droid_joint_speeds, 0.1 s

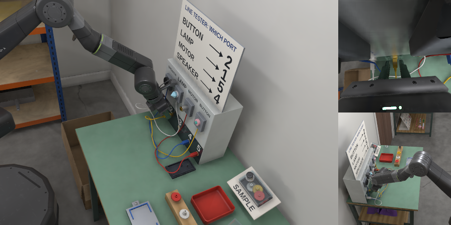R joints 46 65 56 14 30 -24, 556 -569 818, 42 -27 -87, -53 -85 1, 26. Torso joints 449. Base. Camera -249 -947 1635, 67 31 -67, 51 -85 13

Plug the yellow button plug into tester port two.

[0.00, 0.00, 0.00, 0.00, 0.00, 0.00, 0.77, 0.000, 0.000, 0.000, 0.00]
